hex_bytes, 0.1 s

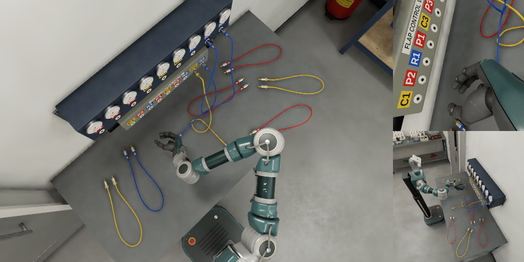R -159 1147 229, -89 31 34, 46 52 72, 24, tips 15 27 124, 24 66 125, 6 67 125, -10 40 66, -21 39 59. Base. Camera 1322, 0 97 22, 100 0 0

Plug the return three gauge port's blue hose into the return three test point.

7E18467EE8716CE74ABD5800800800800800800800800800800800800800800800800800800
